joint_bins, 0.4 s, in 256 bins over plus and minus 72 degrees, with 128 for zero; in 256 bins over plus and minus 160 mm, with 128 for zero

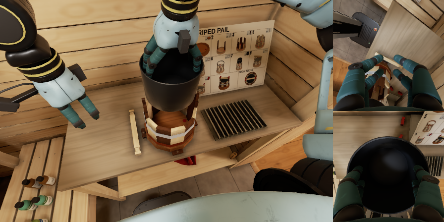R joints 117 40 -82 112 -73 101 -15, 408 -110 1141, 22 0 -98, 0 -100 0, 108, tips 18 -62 132, 19 61 133, -19 63 132, -19 -64 132. L joints 119 45 -95 120 115 -94 -76, 366 127 1071, -1 0 -100, 87 50 0, 21, tips 18 18 131, 19 -18 131, -19 -19 131, -19 18 131. Torso joints 673. Base. Head -15 54. Camera 122 -20 1363, 56 -15 -81, -26 -96 0

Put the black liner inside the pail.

128 129 128 129 128 128 128 255 129 126 127 128 130 126 128 130 127 128 127 127 128 128 128 128 128 128 128 47 128 128 128 128 128 128 128 128 128 128 128 128 128 128 128 128 128 128
